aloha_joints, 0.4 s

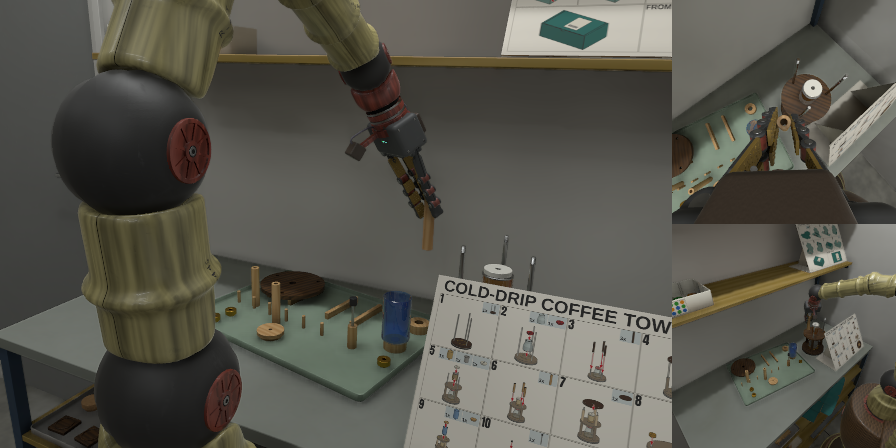R joints 13 -5 23 96 -28 47 56, 582 -222 1164, 27 -42 -87, -80 -60 4, 19. Torso joints 182. Base. Camera -361 -225 1397, 94 17 -28, 19 -98 2
[0.221, -0.090, 0.406, 1.672, -0.497, 0.821, 0.975, 0.14, 0.182, 0.000, 0.000, 0.000]

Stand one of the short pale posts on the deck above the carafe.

[0.337, -0.094, 0.369, 1.647, -0.436, 0.836, 0.807, 0.08, 0.182, 0.000, 0.000, 0.000]
